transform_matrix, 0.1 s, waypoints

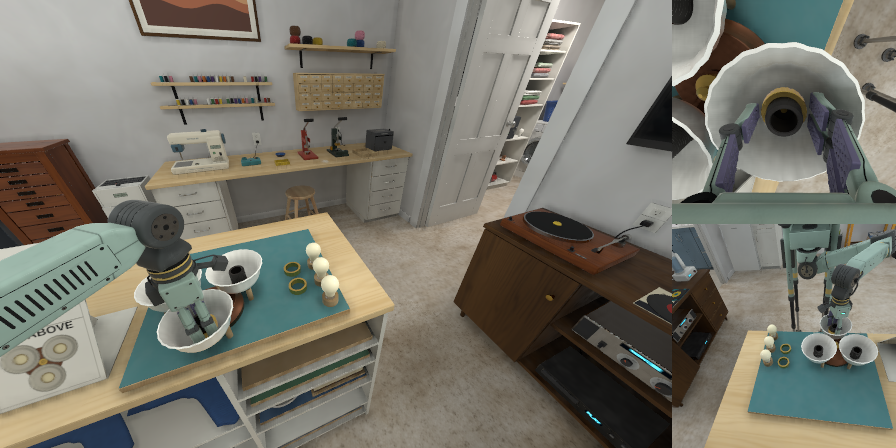R 611 139 98, 0 -1 -100, -95 -30 0, 57. Base. Camera 240 -30 529, 79 -29 -54, -34 -94 0
matrix: 0.299 -0.954 -0.002 0.611 -0.954 -0.299 -0.007 0.139 0.006 0.004 -1.000 0.098; gripper: 0.057
base: 0.000 0.000 0.000

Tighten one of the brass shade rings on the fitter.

matrix: 0.540 -0.842 0.001 0.611 -0.842 -0.540 -0.010 0.140 0.008 0.005 -1.000 0.099
base: 0.000 -0.001 0.000
